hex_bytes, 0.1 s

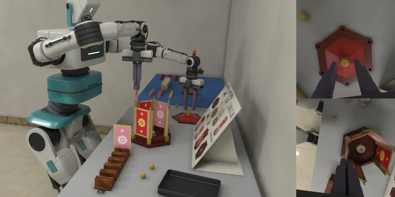R -42 308 1231, -1 100 0, 99 1 -12, 2. L 251 486 1509, 0 100 0, 80 0 -60, 40. Base. Camera 559, 1 28 96, 100 -3 0

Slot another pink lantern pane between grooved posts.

8027FD903800800800FFF800800800800800800AF6800800800
